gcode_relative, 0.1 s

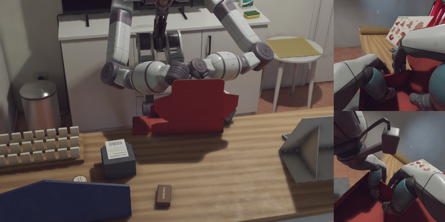R 793 77 866, 8 21 -98, 9 97 21, 54, tips 21 22 153, 30 94 154, 6 97 155. L 770 120 810, 59 -13 -80, -22 -98 0, 32, tips 21 -32 153, 30 -84 154, 6 -84 154. Base. Camera 2343 -413 1902, -83 15 -54, 18 98 0

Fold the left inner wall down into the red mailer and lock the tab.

T1 G91 G1 X0.1 Y1.1 Z7.0 A0.0 B0.0 C0.0 S38.7
T1 M100 (middle) 0.7 -1.4 -0.3
T2 G91 G1 X0.0 Y0.0 Z0.0 A0.0 B0.0 C0.0 S32.1
